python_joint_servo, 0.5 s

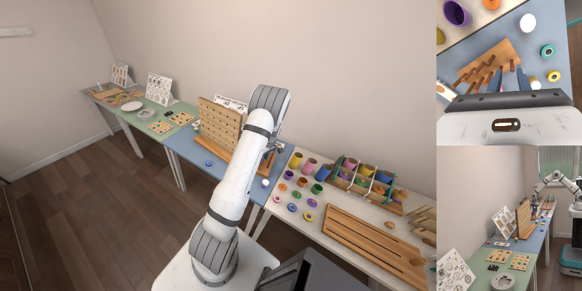R joints 82 40 98 0 42 -63, 141 -556 130, 0 1 -100, 31 95 1, 33. Torso joints 553. Base. Head -51 42. Camera -24 85 790, 47 -57 -67, -78 -63 0
arm.servo_j([1.425, 0.705, 1.703, -0.005, 0.741, -1.107])
arm.gripper.move(0.033)
torso.move(0.553)
base.move(0.000, 0.000, 0.000)
head.move(-0.888, 0.739)

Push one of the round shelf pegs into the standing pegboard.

arm.servo_j([1.417, 0.730, 1.736, 0.001, 0.675, -1.105])
